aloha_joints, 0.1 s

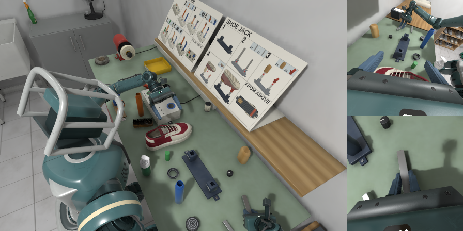R joints 37 41 -12 71 -103 90 -66, 551 -341 816, 24 57 -78, 92 -39 0, 20. L joints 42 60 -26 111 120 -71 135, 431 173 1018, 11 -88 -47, -99 -13 0, 110. Torso joints 321. Base. Camera 118 -472 1749, 32 61 -72, 89 -46 0
[0.741, 1.052, -0.453, 1.932, 2.091, -1.236, 2.351, 1.00, 0.648, 0.710, -0.215, 1.235, -1.796, 1.574, -1.153, 0.18, 0.321, 0.000, 0.000, 0.000]

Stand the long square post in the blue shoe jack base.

[0.741, 1.052, -0.453, 1.932, 2.091, -1.236, 2.351, 1.00, 0.652, 0.713, -0.215, 1.240, -1.794, 1.579, -1.148, 0.00, 0.321, 0.000, 0.000, 0.000]
